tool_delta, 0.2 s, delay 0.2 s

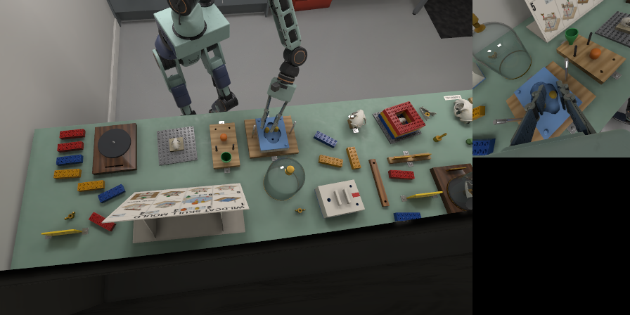R 158 939 509, -26 74 -61, -92 0 39, 28. Base. Camera 1028, 3 93 36, 100 -3 0

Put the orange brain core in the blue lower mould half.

R552540482500500500515
